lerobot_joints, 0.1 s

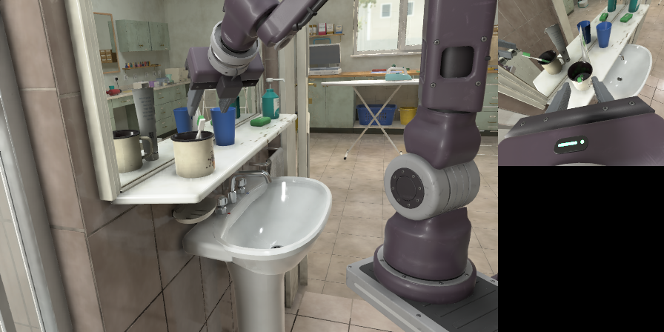R joints 0 -8 46 138 -78 33 -65, 461 167 1199, 81 -2 -58, -4 -100 -3, 50. Camera -204 401 1294, 87 -40 -29, -44 -90 -5
{"j1.pos": -0.2, "j2.pos": -8.1, "j3.pos": 46.4, "j4.pos": 137.6, "j5.pos": -78.2, "j6.pos": 33.3, "j7.pos": -64.6, "grip.pos": 45}

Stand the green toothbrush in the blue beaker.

{"j1.pos": 0.2, "j2.pos": -7.0, "j3.pos": 46.6, "j4.pos": 138.0, "j5.pos": -80.9, "j6.pos": 33.4, "j7.pos": -62.7, "grip.pos": 45}
